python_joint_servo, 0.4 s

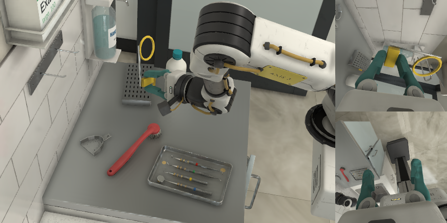R joints 20 53 81 83 128 -87 -121, 463 36 456, 0 0 -100, 0 -100 0, 72. L joints 112 63 36 130 -11 -75 42, 209 599 265, 30 92 -25, 30 16 94, 19. Torso joints 942. Camera -632 381 982, 72 14 -68, 25 -97 6
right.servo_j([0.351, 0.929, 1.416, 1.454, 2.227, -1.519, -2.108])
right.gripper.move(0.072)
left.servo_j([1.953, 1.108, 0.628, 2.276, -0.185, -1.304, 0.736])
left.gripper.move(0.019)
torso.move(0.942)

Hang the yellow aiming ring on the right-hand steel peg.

left.servo_j([1.946, 1.290, 0.664, 2.068, -0.166, -1.458, 0.861])
left.gripper.move(0.009)
